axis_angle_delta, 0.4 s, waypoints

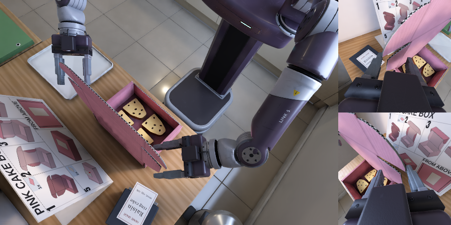R 697 -156 232, 60 62 -51, 71 -70 -1, 61. L 692 177 230, 61 -60 -51, -70 -71 0, 61. Base. Camera 794 222 782, -36 -20 -91, -67 73 11

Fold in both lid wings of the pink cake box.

right position: 1.6 1.6 -1.3; rotation: 0.30 -0.61 -0.73 0.5
left position: 1.7 -1.6 -1.3; rotation: -0.23 -0.94 0.23 0.4
base: 0.0 0.0 0.0
